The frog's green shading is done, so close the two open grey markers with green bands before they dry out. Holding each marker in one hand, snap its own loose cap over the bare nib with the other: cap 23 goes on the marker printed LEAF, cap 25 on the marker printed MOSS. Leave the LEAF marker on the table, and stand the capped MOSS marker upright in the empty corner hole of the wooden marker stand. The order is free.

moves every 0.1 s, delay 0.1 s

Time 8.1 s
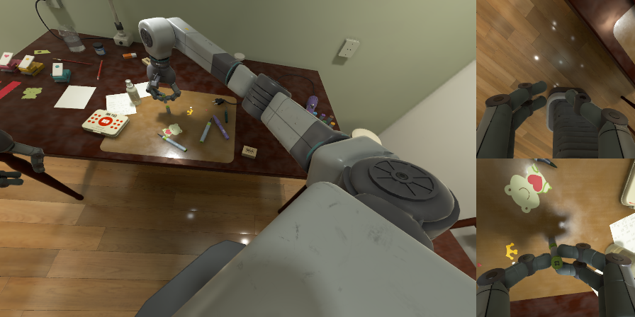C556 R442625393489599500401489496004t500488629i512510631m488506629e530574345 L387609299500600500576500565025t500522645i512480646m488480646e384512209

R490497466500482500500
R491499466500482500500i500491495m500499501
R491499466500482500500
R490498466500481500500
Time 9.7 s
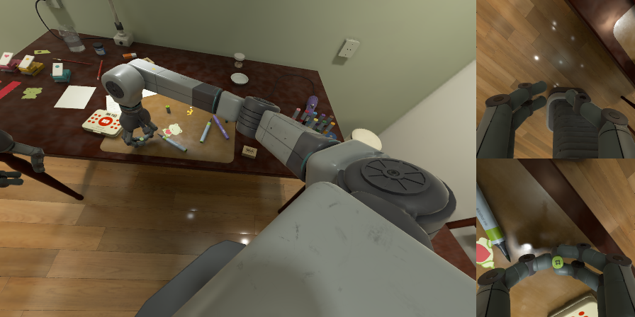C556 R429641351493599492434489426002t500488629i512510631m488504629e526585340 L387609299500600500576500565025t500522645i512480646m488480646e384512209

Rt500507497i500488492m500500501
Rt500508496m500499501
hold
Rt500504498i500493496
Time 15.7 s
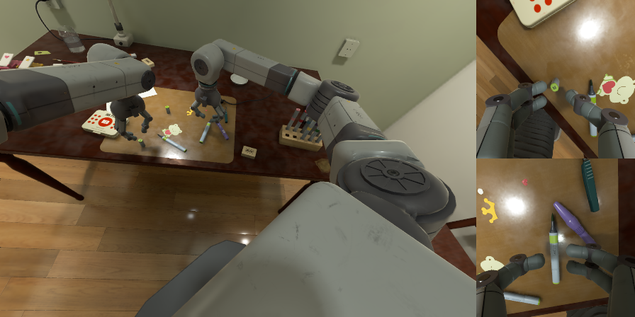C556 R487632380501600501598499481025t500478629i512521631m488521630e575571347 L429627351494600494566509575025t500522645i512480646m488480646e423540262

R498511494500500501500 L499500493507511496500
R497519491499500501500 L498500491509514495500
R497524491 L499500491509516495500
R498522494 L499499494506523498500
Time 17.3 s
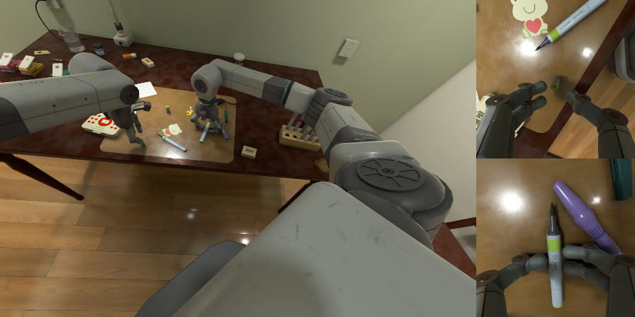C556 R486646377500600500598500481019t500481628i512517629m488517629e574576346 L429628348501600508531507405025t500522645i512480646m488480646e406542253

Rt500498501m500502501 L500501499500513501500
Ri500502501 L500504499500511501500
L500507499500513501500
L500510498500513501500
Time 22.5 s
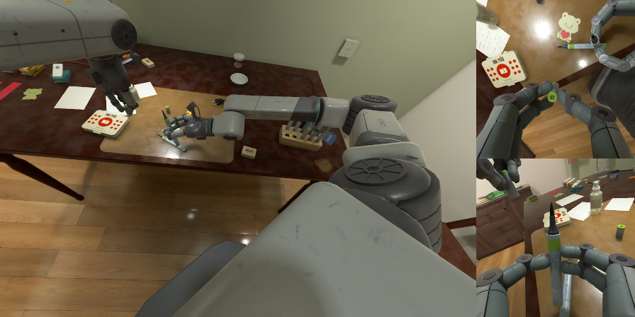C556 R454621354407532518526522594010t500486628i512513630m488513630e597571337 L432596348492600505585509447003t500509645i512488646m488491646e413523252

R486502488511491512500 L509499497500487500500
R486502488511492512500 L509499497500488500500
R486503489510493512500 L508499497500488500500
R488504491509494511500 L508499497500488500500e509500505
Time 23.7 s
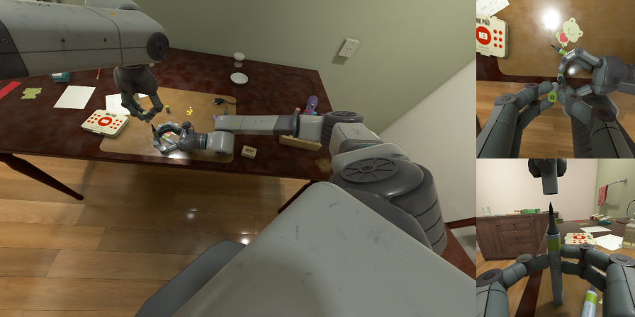C556 R444626347400500502502500600010t500486628i512512630m488513630e588585337 L446599346491600500600509496003t500509645i512488646m488491646e421520256

hold
hold
hold
hold
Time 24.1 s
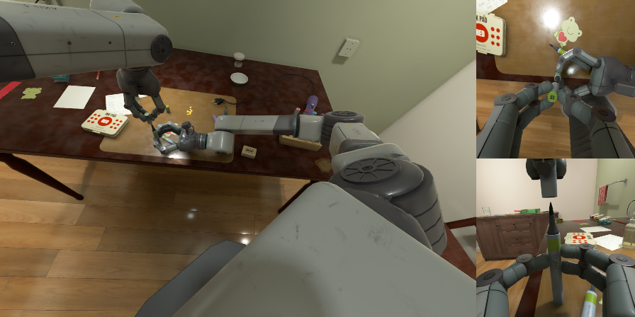C556 R444626347400500502502500600010t500486628i512512630m488513630e588585337 L447600346491600500600509497003t500509645i512488646m488491646e421521256

L501500499501499500500
L501503499
L501507499501499501500
L501510499
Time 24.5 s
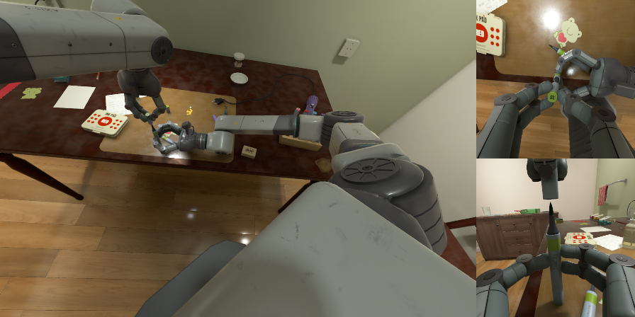C556 R444626347400500502502500600010t500486628i512512630m488513630e588585337 L447601346491600500600509498003t500509645i512488646m488491646e421521256

L500512499
L500511499
L500510499
L500508498
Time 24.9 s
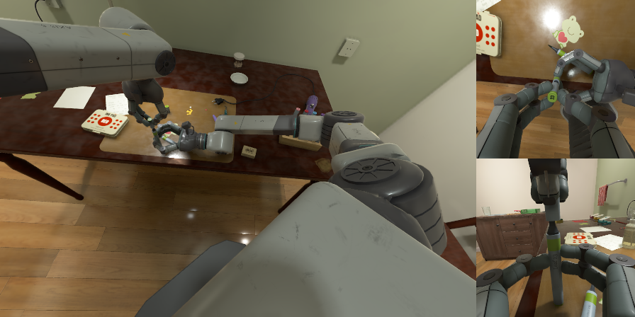C556 R444626347400500502502500600010t500486628i512512630m488513630e588585337 L447606347490600501600510499003t500509645i512488646m488491646e421523257

L499505498e504503503
L499502498
L500500499t500492497
Rt500507497m500492495
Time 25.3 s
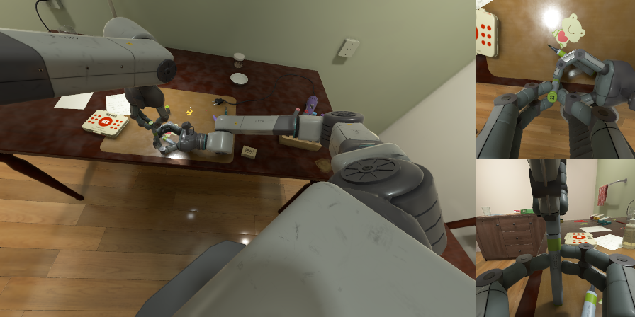C556 R444626347400500502502500600010t500486628i512513630m488513630e588585337 L447609347490600501600510499003t500509645i512488646m488491646e422524258

hold
hold
Lt500496499i500504499m500503499
Lt500501500i500501500m500501500
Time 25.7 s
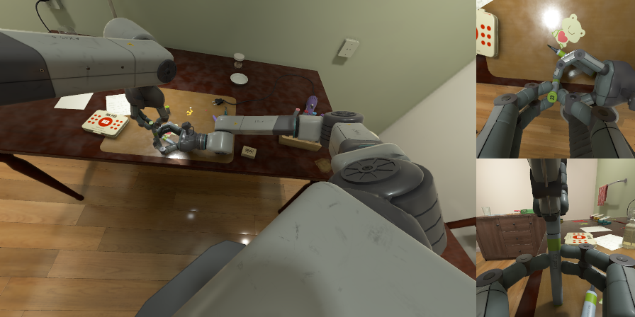C556 R444626347400500502502500600010t500486629i512512630m488513630e587585337 L447609347490600501600510499003t500509645i512488646m488491646e422524258

Li500499500m500499500
Lt500501500i500498500m500498500
Lt500502500i500497500m500497500
Lt500503500i500497500m500497500
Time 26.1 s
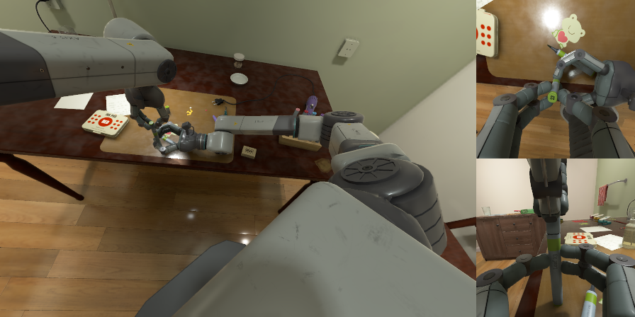C556 R444626347400500502502500600010t500486629i512512630m488513630e587585337 L447609347490600501600510499006t500511646i512487647m488489646e422524258

Lt500509500i500493500m500492500
Lt500507500i500495500m500494500
Li500498500
hold
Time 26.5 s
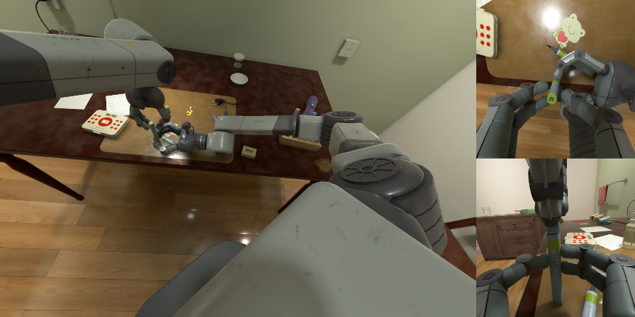C556 R444626347400500502502500600010t500485629i512512630m488512630e588585337 L447610347490600501600510499019t500518646i512481647m488483646e422525258

L500496498
L500493498500499499500
L499488499500499497500
L499484499500500496500
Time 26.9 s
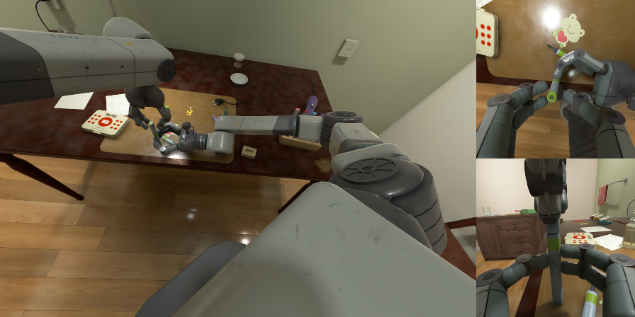C556 R444626347400500502502500600010t500485629i512512630m488512630e588585337 L447609347491600501600509499021t500519646i512481647m488482646e422524258

L496484498500500496500
L491489498500500496500
L487494499500500496500
L486498499500500497500
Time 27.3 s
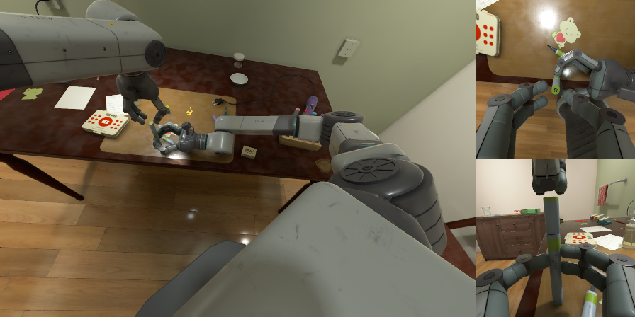C556 R444626347400500502502500600010t500485629i512512630m488512630e588585337 L444603347497600501600503499021t500519646i512481647m488482646e417524255

L489502499500500498500
L494506499
L498507498
L500507498
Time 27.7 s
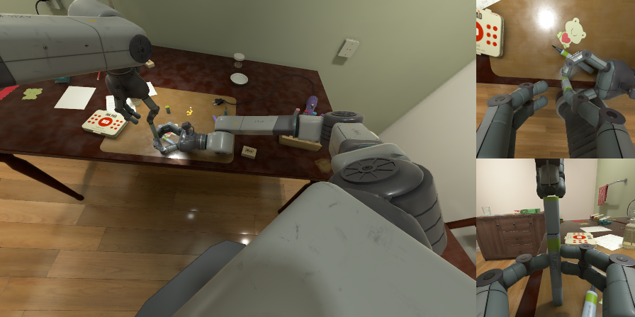C556 R444626347400500502502500600010t500485629i512512630m488512630e588585337 L441604347500600501600500499020t500519645i512481647m488482646e416525255

L500511498
L499514498t500503501
L499516498
L499516498499500501500t500507504e504507504
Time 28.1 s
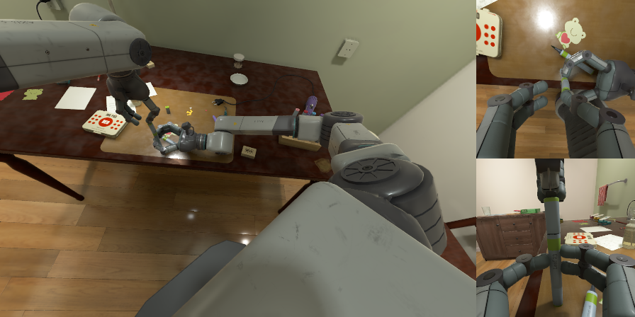C556 R444626347400500502502500600010t500485629i512512630m488512630e587586338 L441605348501600501600499499016t500514642i512481647m488482646e415526256

L499516498t500510505e506506506
Lt500512507
Lt500514507
Lt500516508
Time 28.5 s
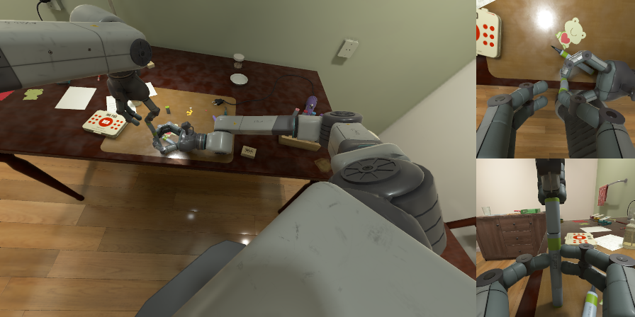C556 R443626348400500502502500600010t500485629i512513630m488513630e586586338 L440606348501600501600499499013t500512641i512481647m488482646e415526256

Lt500517508
L500517497t500519508
L500519497t500519508
L500520497t500520508
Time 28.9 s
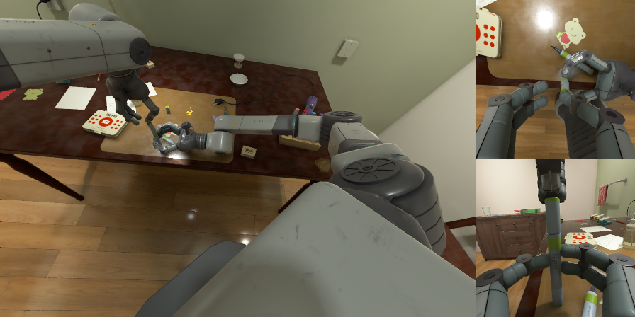C556 R443626348400500502502500600010t500485629i512513630m488513630e587586338 L440605348501600501600499499016t500514642i512481647m488482646e415526256

L499522498t500520508
L499523498t500519507
Lt500519506
L500524497
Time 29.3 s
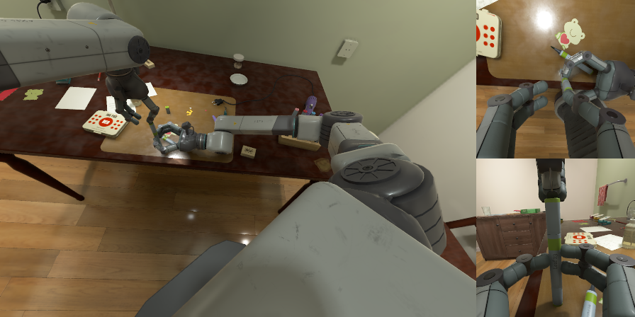C556 R443626348400500502502500600010t500486629i512513630m488513630e586586339 L440605349502600501600498499020t500518645i512481647m488482646e415527257

Rt500508496m500493497
Lt500516505
L501522497t500515505
L501519497t500514505
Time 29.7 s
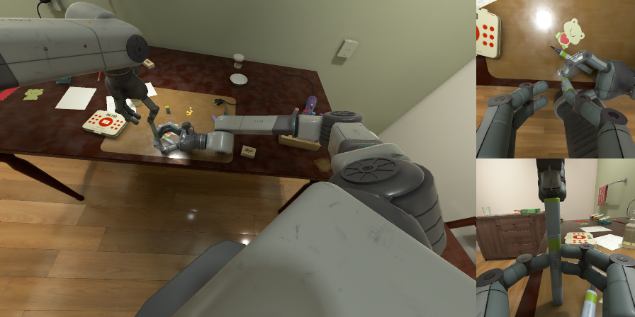C556 R443626348400500502502500600010t500486629i512513630m488513630e586586339 L440605349503600501600497499022t500521645i512481647m488482646e415527257

L501513497t500513505
L501505497t500512505
R499500499 L504500497500500504500t500510504
L509497497500500505500t500507502
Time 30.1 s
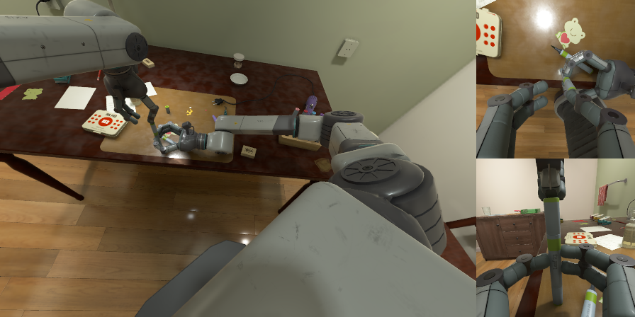C556 R444626348400500502502500600010t500486629i512512629m488513630e587585338 L440604348503600501600498499026t500524648i512481647m488482646e415526256

L513497497501500506500t500504501
L515498497501500507500t500495498
L513503497501500506500t500491496
L507510498501500504500t500491496
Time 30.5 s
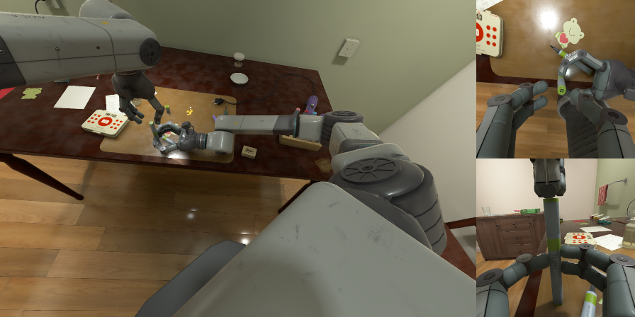C556 R444626347400501502502500600010t500485629i512512629m488513630e588585337 L445603347495600501600505499030t500529649i512481647m488482646e419523256

L502512498
L501511498t500497499e504505503
L500507498
hold
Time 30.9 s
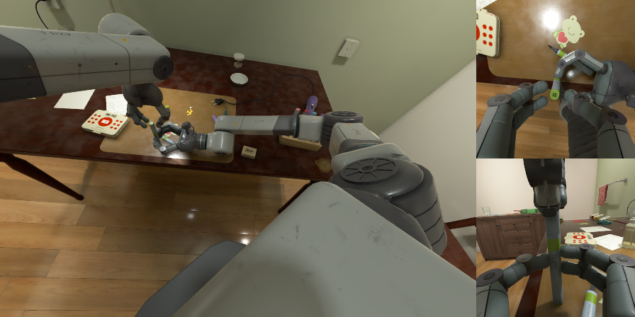C556 R444626347400501502502500600010t500485629i512512629m488513630e588585337 L447608346492600502600508499022t500520646i512481647m488482646e420524257

Rt500508494i500493497
hold
hold
hold
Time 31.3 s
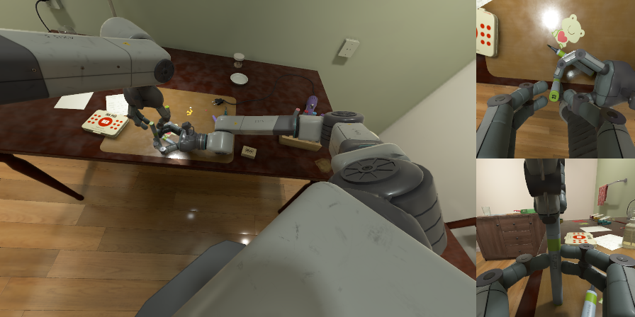C556 R444626347400501502502500600010t500486628i512513630m488513630e588585337 L447609346492600502600508499021t500520645i512481647m488482646e420524257

hold
L500500500
hold
hold
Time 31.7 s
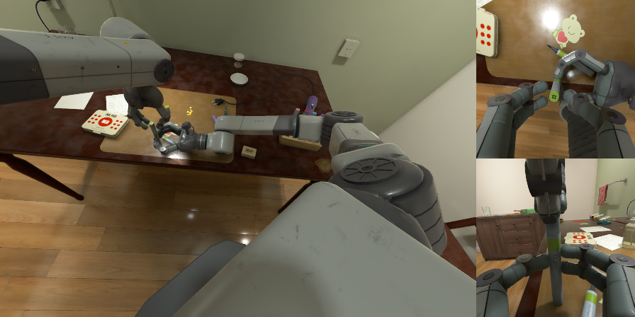C556 R444626347400501502502500600010t500486628i512513630m488513630e588585337 L447609347492600502600508499021t500520645i512481647m488482646e421524257

hold
L499499498
Lt500497500i500503500m500503500
Lt500495500i500505500m500504500
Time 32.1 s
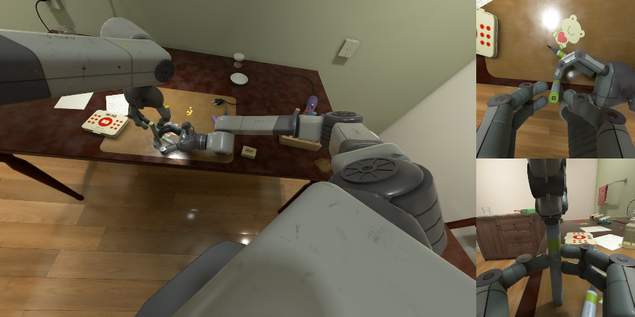C556 R444626347400501502502500600010t500486628i512513630m488513630e588585337 L447609347492600502600508499021t500520645i512481647m488482646e421524257

Lt500495500m500504500
Lt500495500i500505500m500504500
Lt500495500i500505500m500504500
Lt500495500i500505500m500504500
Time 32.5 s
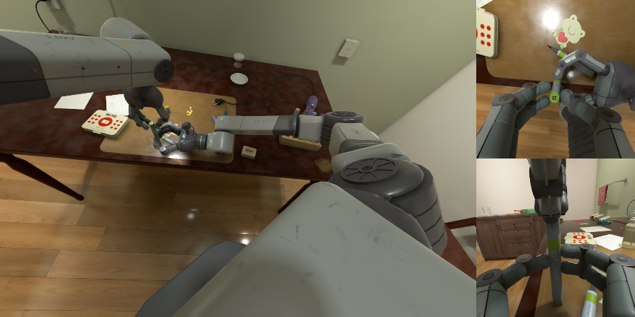C556 R444626347400501502502500600010t500486628i512513630m488513630e588585337 L446609347492600502600508499011t500514645i512486647m488486646e421524257

Lt500500499i500505500m500504500
Rt500508496m500492496 Lt500501500i500501500m500504500
Lm500505500
Lm500505500
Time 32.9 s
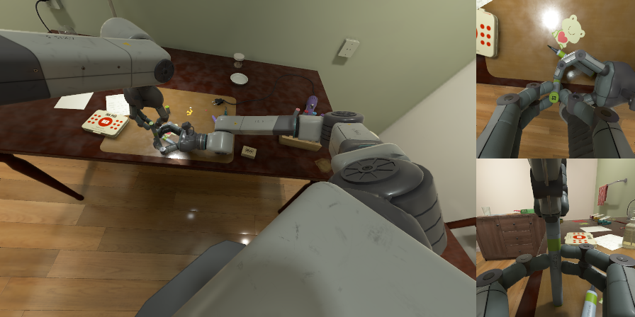C556 R444626347400501502502500600010t500486628i512513630m488513630e588585337 L446609347492600502600508499007t500514646i512490647m488490647e421524257

Lt500496498i500504498m500501499
Lt500492497i500506498m500503498
Lt500490496i500508497m500505497
L500498499t500493497i500506498m500504498
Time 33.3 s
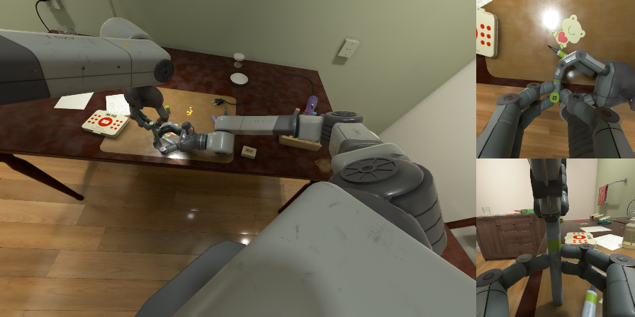C556 R444626347400500502502500600010t500486628i512513630m488513630e588585337 L446609347492600502600508499005t500513645i512491646m488491647e421524257

L500496498
L500495498m500504498
L500495499m500505498
L500495499t500492497i500507498m500506498
